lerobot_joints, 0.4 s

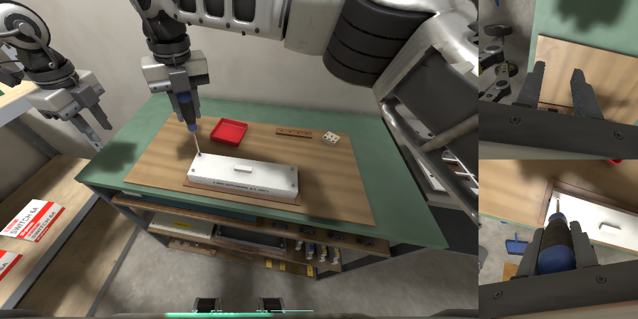R joints 103 -12 -93 56 -77 93 -131, 457 117 206, 0 0 -100, 33 -94 1, 29. L joints 124 61 -127 99 -75 82 111, 441 338 169, 0 0 -100, 98 -19 0, 33. Torso joints 462. Base. Head 0 50. Camera 116 0 450, 64 0 -77, 0 -100 0
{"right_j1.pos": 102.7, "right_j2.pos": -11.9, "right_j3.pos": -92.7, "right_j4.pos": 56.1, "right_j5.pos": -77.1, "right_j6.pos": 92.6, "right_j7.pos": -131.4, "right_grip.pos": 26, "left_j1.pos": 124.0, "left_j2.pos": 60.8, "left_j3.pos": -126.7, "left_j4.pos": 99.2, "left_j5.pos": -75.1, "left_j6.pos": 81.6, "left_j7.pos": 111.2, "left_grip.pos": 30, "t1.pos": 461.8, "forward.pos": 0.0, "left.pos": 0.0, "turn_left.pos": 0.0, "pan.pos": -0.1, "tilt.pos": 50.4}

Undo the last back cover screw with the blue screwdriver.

{"right_j1.pos": 103.7, "right_j2.pos": -12.0, "right_j3.pos": -93.5, "right_j4.pos": 55.9, "right_j5.pos": -75.6, "right_j6.pos": 92.5, "right_j7.pos": -102.7, "right_grip.pos": 0, "left_j1.pos": 124.0, "left_j2.pos": 60.8, "left_j3.pos": -126.7, "left_j4.pos": 99.2, "left_j5.pos": -75.1, "left_j6.pos": 81.6, "left_j7.pos": 111.2, "left_grip.pos": 30, "t1.pos": 461.8, "forward.pos": -0.1, "left.pos": 0.0, "turn_left.pos": 0.0, "pan.pos": 0.0, "tilt.pos": 50.3}
